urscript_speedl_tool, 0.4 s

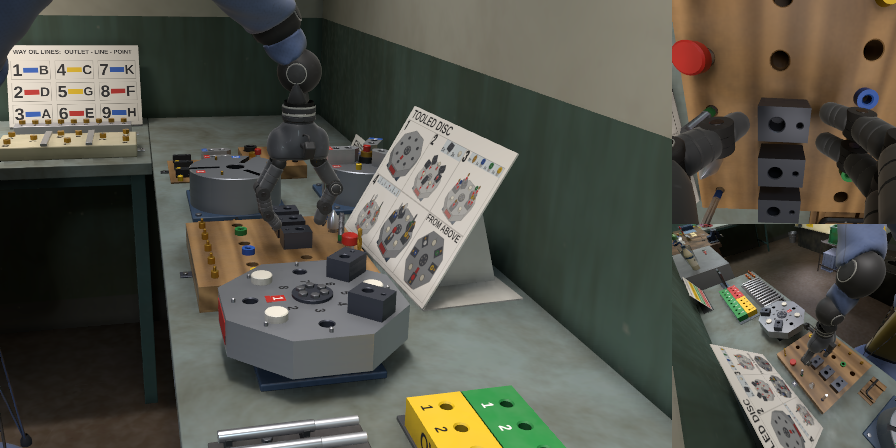R -59 450 1324, 0 100 -1, -97 0 -24, 62, tips 0 -43 176, 15 41 178, -15 42 178. Camera 1356, 1 33 94, 100 -3 0

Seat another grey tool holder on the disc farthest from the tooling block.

speedl(in_tool([-0.015, 0.001, 0.061, 0.00, -0.01, -0.04]), a=5)
rq_move(150)
set_thumb([0.000, 0.000, 0.000])
set_index([0.000, 0.000, 0.000])
set_middle([0.000, 0.000, 0.000])
